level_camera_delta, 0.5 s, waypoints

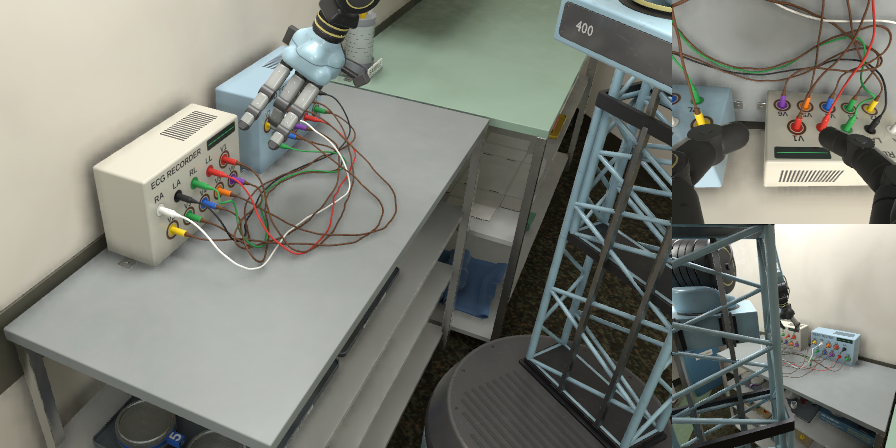R -68 576 1168, -39 92 8, -36 -7 -93, 64, tips 0 -44 170, 30 125 157, 0 43 173, -30 125 157. Base. Camera 790, 2 57 82, 100 -4 0

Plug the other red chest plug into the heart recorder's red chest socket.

R564445509515508515508t500496506i500500500m500504506r500500500 B500500500
